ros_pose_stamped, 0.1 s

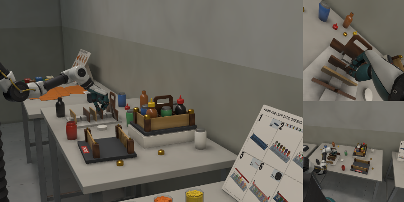R 569 -340 918, 0 0 -100, 92 -39 0, 1, tips 15 39 124, 23 55 125, 6 55 125, -9 40 61, -20 36 59. Base. Camera -711 -1990 1431, 69 69 -23, 70 -71 -2
pose: {position: {x: 0.5691, y: -0.3402, z: 0.9182}, orientation: {x: 0.834, y: 0.551, z: 0.002, w: 0.001}}
gripper: {position: 0.0007}
thumb: {thumb_x: 0.0147, thumb_y: 0.0391, thumb_z: 0.1241}
index: {index_x: 0.0227, index_y: 0.0551, index_z: 0.1255}
middle: {middle_x: 0.0055, middle_y: 0.0546, middle_z: 0.1252}
ring: {ring_x: -0.0093, ring_y: 0.0401, ring_z: 0.0615}
little: {little_x: -0.0195, little_y: 0.0363, little_z: 0.0586}
base: {forward: 0.0000, left: 0.0000, turn_left: 0.000}

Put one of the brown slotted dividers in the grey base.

pose: {position: {x: 0.5689, y: -0.3405, z: 0.9553}, orientation: {x: 0.834, y: 0.551, z: 0.001, w: 0.001}}
gripper: {position: 0.0000}
thumb: {thumb_x: 0.0171, thumb_y: 0.0599, thumb_z: 0.1156}
index: {index_x: 0.0210, index_y: 0.0448, index_z: 0.1216}
middle: {middle_x: 0.0051, middle_y: 0.0456, middle_z: 0.1211}
ring: {ring_x: -0.0095, ring_y: 0.0402, ring_z: 0.0610}
little: {little_x: -0.0189, little_y: 0.0366, little_z: 0.0588}
base: {forward: 0.0000, left: 0.0000, turn_left: 0.001}
